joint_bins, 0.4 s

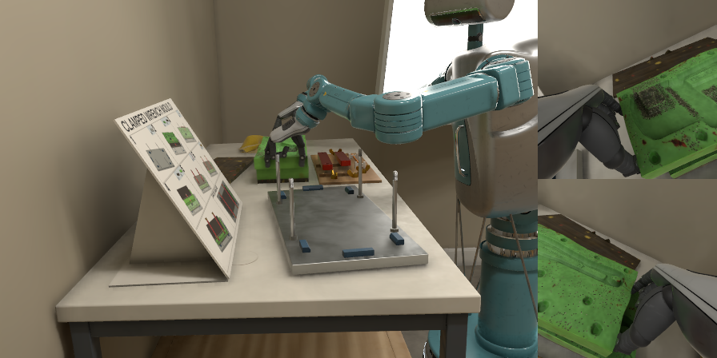R joints 65 26 -15 82 45 -85 18, 679 -251 868, -2 32 -95, 100 5 0, 52, tips 4 4 123, 11 97 125, 6 44 72. L joints 93 39 -76 102 51 -71 82, 636 125 867, 6 -33 -94, -98 -20 1, 51, tips 3 -3 123, 11 -95 125, 6 -44 73. Torso joints 168. Base. Camera 442 1402 1136, 18 -95 -24, -98 -17 -5

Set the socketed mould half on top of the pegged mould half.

129 132 132 122 135 130 117 141 127 126 128 128 129 127 128 128 128 131 137 125 131 134 135 121 142 127 130 129 127 126 128 128 128 128 127 128 128 128
